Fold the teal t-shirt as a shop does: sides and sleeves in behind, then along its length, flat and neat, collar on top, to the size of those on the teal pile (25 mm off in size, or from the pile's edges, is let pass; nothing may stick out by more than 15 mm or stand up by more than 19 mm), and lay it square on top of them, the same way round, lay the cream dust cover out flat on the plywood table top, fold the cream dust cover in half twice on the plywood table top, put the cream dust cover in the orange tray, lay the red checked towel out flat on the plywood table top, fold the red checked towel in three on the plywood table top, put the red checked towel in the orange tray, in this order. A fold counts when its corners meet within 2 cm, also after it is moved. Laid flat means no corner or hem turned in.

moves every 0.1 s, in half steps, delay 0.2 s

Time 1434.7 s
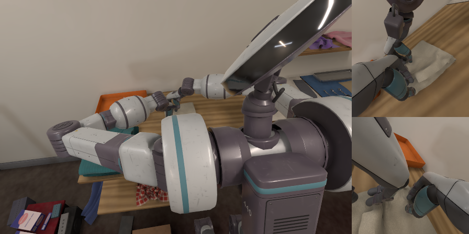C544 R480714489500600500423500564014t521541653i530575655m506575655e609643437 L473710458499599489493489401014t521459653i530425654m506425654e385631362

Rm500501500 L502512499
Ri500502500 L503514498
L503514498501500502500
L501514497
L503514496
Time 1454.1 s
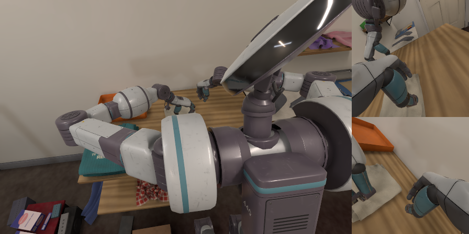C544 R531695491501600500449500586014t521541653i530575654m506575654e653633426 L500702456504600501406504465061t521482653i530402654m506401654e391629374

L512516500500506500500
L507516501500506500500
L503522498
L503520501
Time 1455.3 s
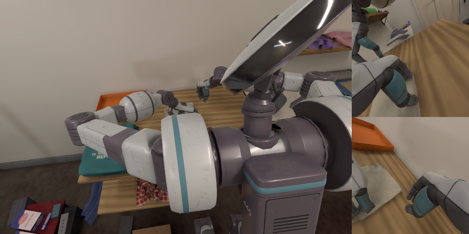C544 R531695491501600500449500586014t521541653i530575654m506575654e653633426 L503714456503600501405504470061t521482653i530402654m506401654e394634377

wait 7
L500502500
L500504500
hold
L500504500
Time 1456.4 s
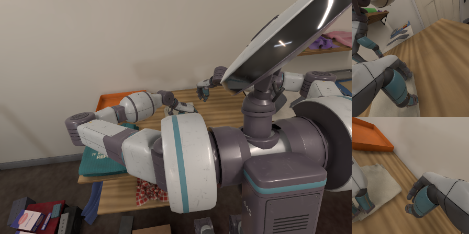C544 R531695491501600500449500586014t521541653i530575654m506575654e653633426 L503714457503600502405504470061t521482653i530402654m506401654e394634377

hold
hold
hold
L500502500
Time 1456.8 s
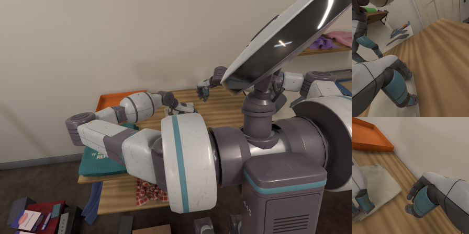C544 R531695491501600500449500586014t521541653i530575654m506575654e653633426 L503714457503600502405504470061t521482653i530402654m506401654e394635377

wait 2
L500502500
hold
L500504500
Lt501501500
hold
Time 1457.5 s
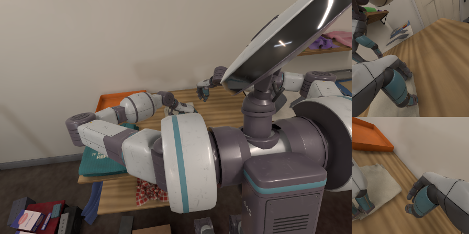C544 R531695491501600500449500586014t521541653i530575654m506575654e653633426 L503715457503600502405503470061t521483653i530402654m506401654e395635377

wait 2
L500498500
hold
L500494500
L500490500
L500488500
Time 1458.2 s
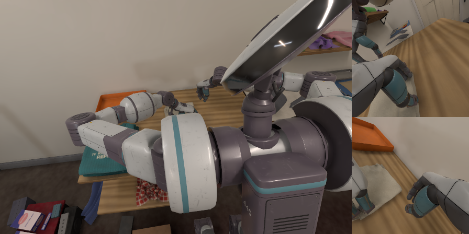C544 R531695491501600500449500586014t521541653i530575654m506575654e653633426 L503715457503600501405503470061t522483653i530402654m506401654e394635377

L500492500498500501500
L503496496498496501500
L505498493498494501500
L505502493
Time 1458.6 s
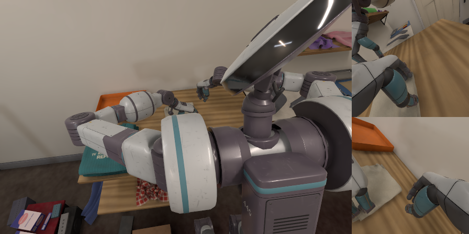C544 R531695491501600500449500586014t521541653i530575654m506575654e653633426 L503713456503600501405503469061t522483653i530402654m506401654e394634377

L503502496499498503500
L499506498
L500508500
L500510500
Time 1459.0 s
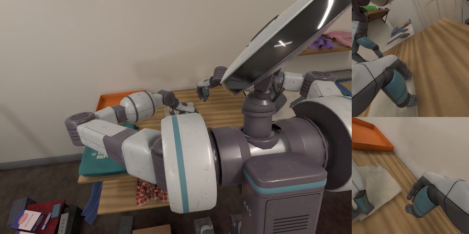C544 R531695491501600500449500586014t521541653i530575654m506575654e653633426 L504713455501600500406501467061t522483653i530402654m506401654e394634377

L500508500
hold
hold
hold
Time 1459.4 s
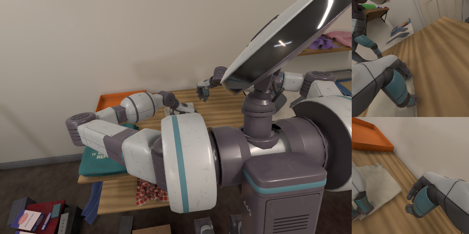C544 R531695491501600500449500586014t521541653i530575654m506575654e653633426 L504715455501600500406501467061t522483653i530402654m506401654e394635377

hold
hold
L500502500
hold
hold
L500502500
Lm500500501
hold
L500502500
L500504500
Lm499499500
L500502500
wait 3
L500502500499500498500m500499500
hold
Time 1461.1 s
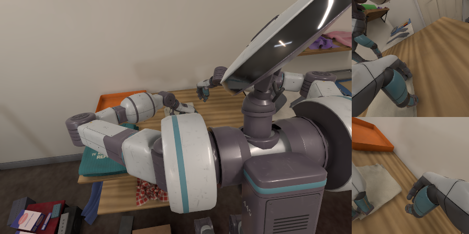C544 R531695491501600500449500586014t521541653i530575654m506575654e653633426 L504715455502600500406502467061t522483653i530402654m505402654e395635377

Lm501498500
L500502500m501498501
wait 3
L500504500500500500500t500503500i500496500m500495500
Lt500507500i500493500m500490500
L500502500t500507500i500493500m500489500
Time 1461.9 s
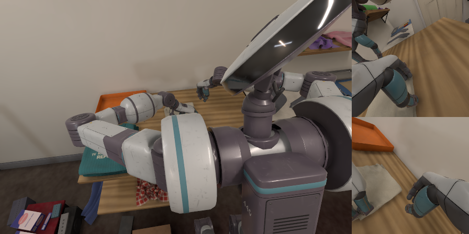C544 R531695491501600500449500586014t521541653i530575654m506575654e653633426 L504715455503600500406503466061t522483653i530402654m506401655e394635376

Lt500507500m500491500
Lt500505500m500494500
hold
L500502500t500501500m500499501
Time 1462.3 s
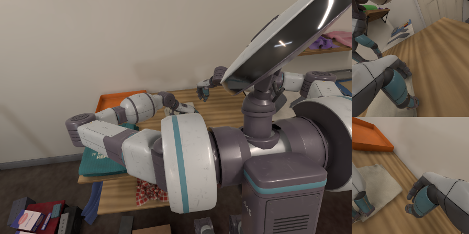C544 R531695491501600500449500586014t521541653i530575654m506575654e653633426 L504715455503600500406503466077t521490653i530394654m506391654e394635376

Lm500500501
Lt500498500i500501500m500498500
L500504500t500493500i500505500m500501500
Lt501488500i500508500m500503500
L500502500t501486500i500508500m500505500
Lt500490500m500505500
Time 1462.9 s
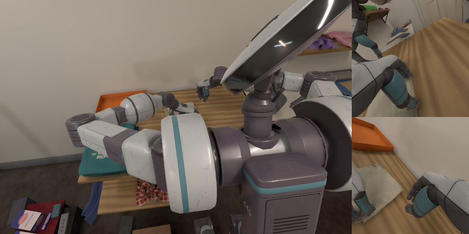C544 R531695491501600500449500586014t521541653i530575654m506575654e653633426 L504715455503600500406503466073t521487653i530399654m506390654e394635376

Li500503500m500506500
Lt499498500i500502500m500505500
Lt499500500m500504500
Li500502500m500503500
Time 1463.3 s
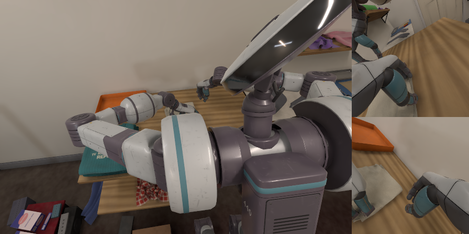C544 R531695491501600500449500586014t521541653i530575654m506575654e653633426 L504715455503600500406503467058t522478653i530404654m506396654e394635376

Lm500503500
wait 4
R497500499t500498500i500502500m500502500 L500494500t500497500i500502500m500502500
R496498500501500502500t500497500i500503500m500503500 L500484500t501486498i500510499m500506500
R492496502504500503500 L498468501t502472494i499518496m500511498
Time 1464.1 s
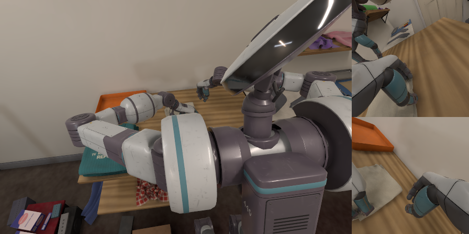C544 R531695491501600500449500586014t521540653i530576654m506575654e653633426 L504715455503600500406503467055t521478653i530406654m506399654e394635376

R492496502505500504500 L498460501500498500500t503464489i499524494m500515497
R494496501505500504500 L498460501502490499500t499508502i500496502m500500501
L498476501502488499500t498517505i501492504m500498502
R501498502 Lt498517506i501493504m500499502
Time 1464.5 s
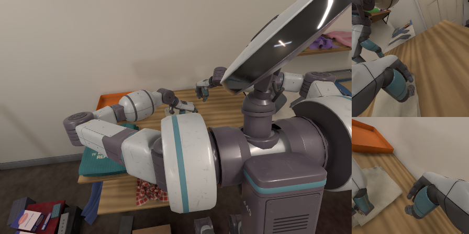C544 R529695491498600503449497586020t521538653i530578654m506578654e653634426 L504708455503600501407503464010t524449647i529426651m506412653e393633375

Lt499500501i500504500m500507500
R500500500 Lt500495501i500506500m500510500
L500500500t500496500m500511500
Lt501487497i500509498m500503499
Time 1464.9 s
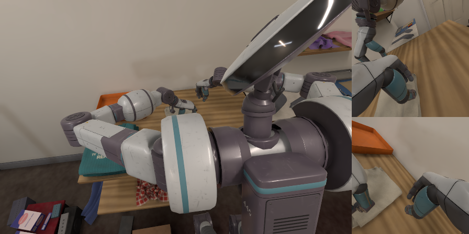C544 R529694491498600503449496586020t521538653i530578654m506578654e653634426 L503707456503600501408503461027t521465653i530420655m506414654e392632375

R500500500 Lt500500499i500501500m500501500
Lt500501500m500502500 B496500501
Lt500496499i500503499m500504499 B488501502
Lt502482495i500512496m500507498 B477502504
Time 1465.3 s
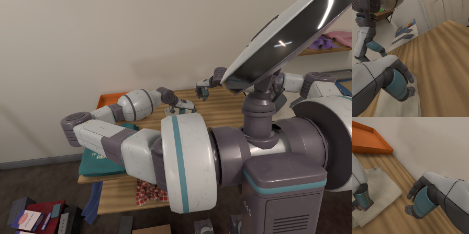C544 R529694491498600503449496586020t521538653i530578654m506578654e653634425 L503707455503600501408503461019t522460652i530424654m506419654e392632374

Lt500502501i500498500m500501500 B465502506
B455503508
B446503509
B439504510
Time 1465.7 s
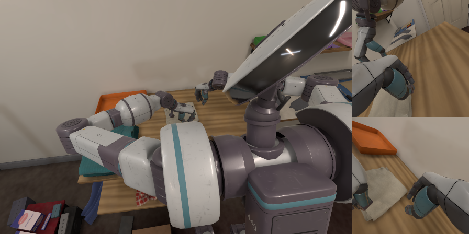C544 R526695478498600503448497585020t521538653i530578654m506578654e652634415 L501707442503600501409503460013t522457652i530425654m506423654e392632359

B433504511
B430504512
B428504512
B429504512
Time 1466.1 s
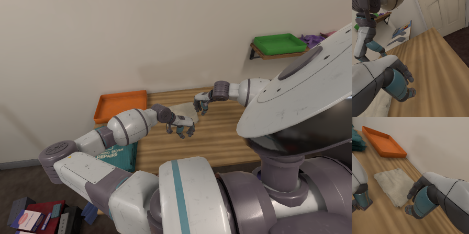C544 R522695451498600503445496584020t521538653i530578654m506578654e649634391 L498707414503600501410503457019t522462653i530422654m506422654e391632328

B431504511
B435504511
B441504510
B449503509
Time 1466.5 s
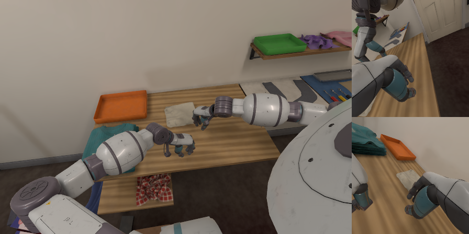C544 R519694421498600503442496582020t521538653i530578654m506578654e648634366 L496706384503600502411504454019t522462653i530422654m506422654e392632295

B458502507
B468502506
B479502504
B490501502
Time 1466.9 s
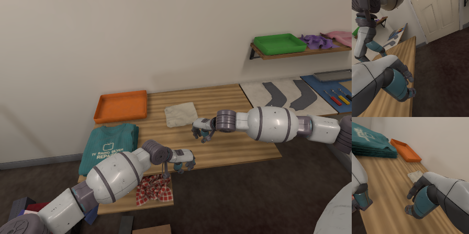C544 R517694402498600503441496580020t521538653i530578654m506578654e647634350 L495706364503600502412504452019t522462653i530422654m506422654e393632273

hold
hold
hold
hold
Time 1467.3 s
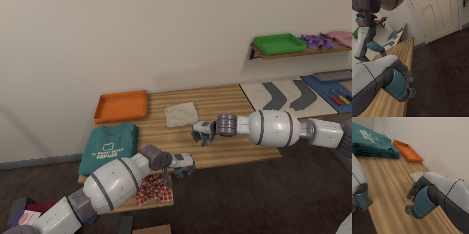C544 R517694400498600503440496580020t521538653i530578654m506578654e647634348 L495707362503600502412503452019t522462653i530422654m506422654e393632270

hold
hold
hold
hold
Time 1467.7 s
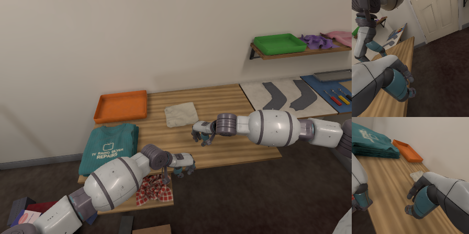C544 R517694400498600503440496580020t521538653i530578654m506578654e647634348 L495706362503600502412503452019t522462653i530422654m506422654e393632270

R500498500 L500498500
R500496500
Re502508503 L500496500e497508502
Re503516505 Le494516501
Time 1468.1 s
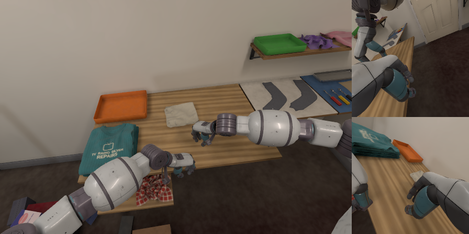C544 R517694400497600503440496580020t521538653i530578654m506578654e647634348 L495706362503600502412503452019t522462653i530422654m506422654e393632270

R500502500e502522508 Le494522501
Re503518510 Le494520501
Re503522510 Le492524502
Re503526510 Le492528502
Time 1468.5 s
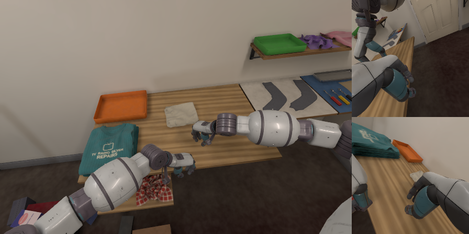C544 R517694400497600503440496580020t521538653i530578654m506578654e648638350 L495706362503600502412503452019t522462653i530422654m506422654e392636271

Re503528510 Le492528502
Re501526511 Le493530504
Re501528511 Le493530504
Re501528511 L500500500e493530504
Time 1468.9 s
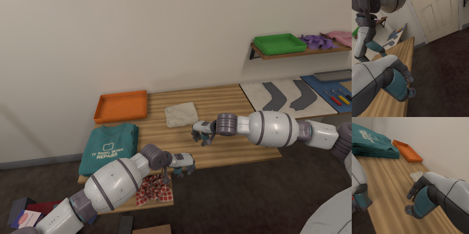C544 R517694400497600503440496580020t521538653i530578654m506578654e648643352 L495706362503600502412504452019t522462653i530422654m506422654e390642271

Re500526509 Le495530503
R500500500e500524509 Le495528503
Re499522510 L500500500e495524503
R500504500e498522508 L500502500e496522505
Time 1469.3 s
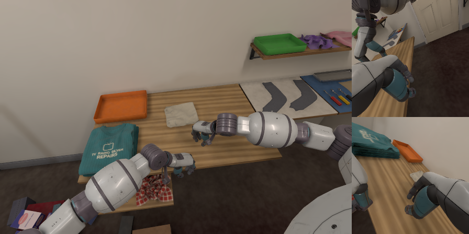C544 R517694400497600503440496580020t521538653i530578654m506578654e648649354 L495706362503600502412504452019t522462653i530422654m506422654e389647271

Re499516507 Le497520504
Re498512505 L500502500e499516503
Le499512503
R500502500 L500502500
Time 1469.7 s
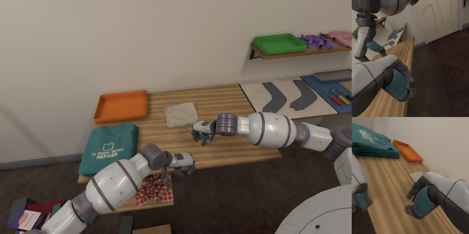C544 R517694400497600503440496580020t521538653i530578654m506578654e648652355 L495706362503600502412503452019t522462653i530422654m506422654e388652272

hold
hold
hold
R498500505t500502500m500499500 L495496512500496500500t500499500
R499500514t500501500m501500500 L487490526502494499500t499500500
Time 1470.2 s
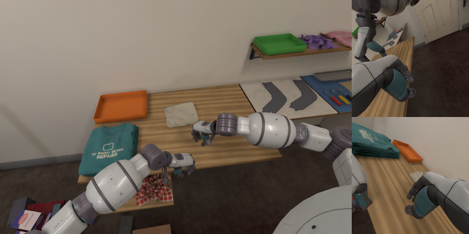C544 R517694400497600503440496580020t521538653i530578654m506578654e648653355 L495707362503600502412503452019t522462653i530422654m506422654e388652272

R499498526503502501500t501508498i500496499m500498499 L479484544501488497500t501492498i500504499m500502500
R499500535t500501500i500499500m500499500 L472482557503484496500t500499500i500501500m500500501
R497498543504504503500t500501500 L465476572503480496500t500499500m499500500
R498498549t501510497i500494498m500497499 L461474582503478498500t501489497i500507498m500504498e506490519
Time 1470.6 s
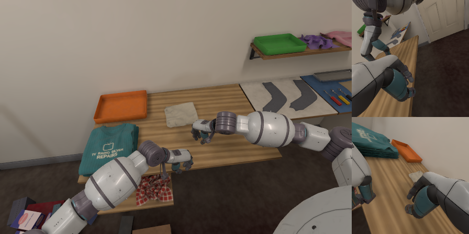C544 R517694405497600504441495581013t522542652i530576654m506577654e647653356 L491704370504600503416505445013t522457652i530425654m506423654e389652274

R497498552504502503500t502522492i500486495m500493497 L464472587505476497500t500501501i500500501m500502500e509488525
R496498555504502503500t499498501i500500501m500499501 L468476587505476497500t500498500i500501500m500501500e510490526
R496498555504502503500t500498501i500502501m500500501 L471478587504476495500t501492497i500505498m500503499
R496500555504504503500t499488504i500507503m500503502 L472482589504476495500t500504501i500499501m500500501
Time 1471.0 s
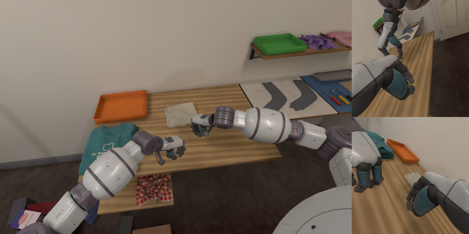C544 R516693415496600506442493581000t522553649i530570652m506572653e644653357 L484698387506600506426509433010t522456653i530426654m506425654e391650279

R496500555i500503501e483494507 L475484590505476497500i500497501
R495502556504502503500i500502501e482494508 L479490590505476497500m500498501
R494498558505502502500 L486494590505476497500
R496502558505504502500 L489500591504474500500e532502549
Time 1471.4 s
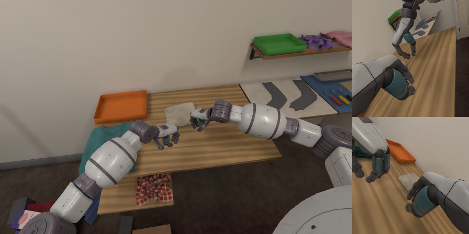C544 R515693427495600507444491582012t521542653i530575655m506575654e641652358 L479695405508599509439512422013t522458653i530425654m506425655e395650286

R495500560504504503500t500499500 L491500594504474500500e534494552
R497502559504504503500 L493500593504472500500
R495502560505502502500 L496502594504472500500
R495500560506504503500 L497500596505472502500
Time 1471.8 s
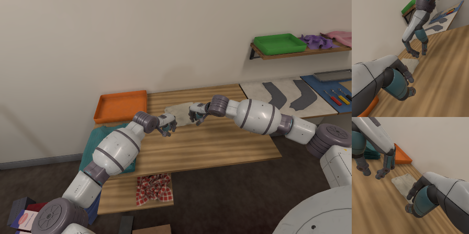C544 R514694439494599509446489584013t521541653i530575655m506575655e635653360 L477695424508599512454514412015t522459653i530425654m506424654e402650297

R493504561e470498508 L497500596505474502500
R494506563504504503500e470496508 L500500594504474500500
R495502560505502502500e470496508 L502500589503476501500
R496504550505502502500e473504506 L505502578503478501500
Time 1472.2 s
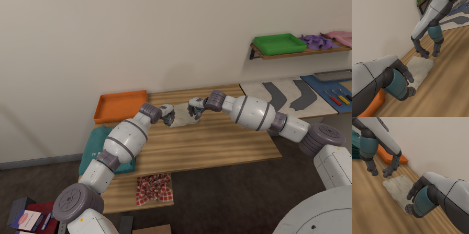C544 R512694451492599512448486584014t521541653i530575655m506575655e629652362 L476694443506599515471516406015t522459653i530424654m506424654e413650309

R496500539504502503500e480502505 L504498560504482503500
R497502527504502503500e486500503 L505500541504488503500
R499500514e494500501 L503500521
L501500506503498501500
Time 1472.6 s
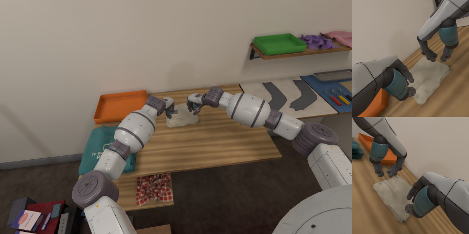C544 R512695460491599514450483585014t521541653i530575655m506575655e624653363 L477695456503599516483516403015t522459653i530424654m506424654e422650318

hold
hold
R499504507499500498500 L499506507498500501500
R497510515496500497500 L500512516
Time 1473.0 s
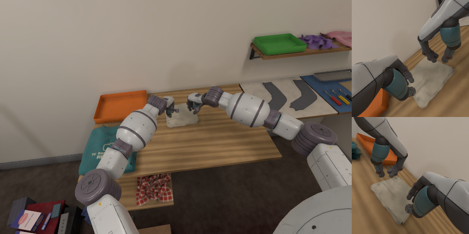C544 R511694461491598515450482585014t521541653i530575655m506575655e624653363 L477694457503598517484517403015t522459653i530424654m506424654e423650318

R494518526494500497500 L500520528494500501500
R494526533494500497500 L496528534492500502500
R494534538493502495500 L498534538491500500500
R494540538490502494500 L498540538489498501500
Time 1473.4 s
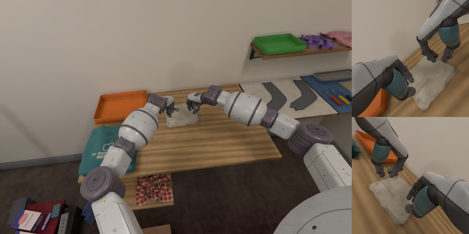C544 R511698465493599512449486585014t521541653i530575655m506575655e618653364 L476698462502599513484513402015t522459653i530424654m506424654e428650322

R495542535492500493500 L499544535490498503500
R496544530493500495500 L501544530490500503500
R497544523495500496500 L499544523495500503500
R498538517 L501538518497500502500e535506517
